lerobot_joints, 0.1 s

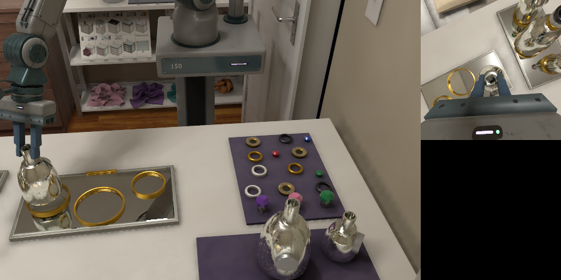R joints 51 47 17 87 -6 24 -18, 595 -404 174, 40 -13 -91, -32 -95 0, 26. Torso joints 601. Base. Camera 1304 -46 769, -77 6 -63, 7 100 0
{"j1.pos": 50.9, "j2.pos": 47.2, "j3.pos": 16.7, "j4.pos": 86.7, "j5.pos": -6.2, "j6.pos": 24.4, "j7.pos": -18.2, "grip.pos": 24, "t1.pos": 600.5, "forward.pos": 0.0, "left.pos": 0.0, "turn_left.pos": 0.0}

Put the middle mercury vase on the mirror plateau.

{"j1.pos": 51.0, "j2.pos": 47.8, "j3.pos": 16.8, "j4.pos": 87.7, "j5.pos": -6.4, "j6.pos": 23.0, "j7.pos": -18.7, "grip.pos": 14, "t1.pos": 600.6, "forward.pos": 0.0, "left.pos": 0.0, "turn_left.pos": 0.0}
